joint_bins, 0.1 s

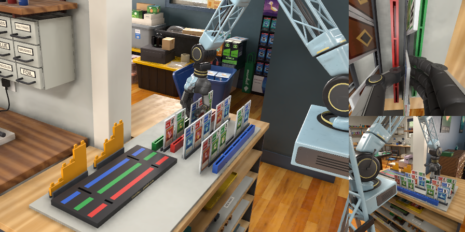R joints 14 37 -4 112 8 27 -20, 663 -180 99, 8 0 -100, 100 -6 8, 0, tips 0 -14 175, 30 9 177, 0 9 178, -30 9 178. Torso joints 583. Base. Camera 92 1245 743, 39 -83 -40, -89 -45 5

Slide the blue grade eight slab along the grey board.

128 128 128 128 128 128 128 0 128 128 128 128 128 128 128 128 128 128 128 128 128 128 128 128
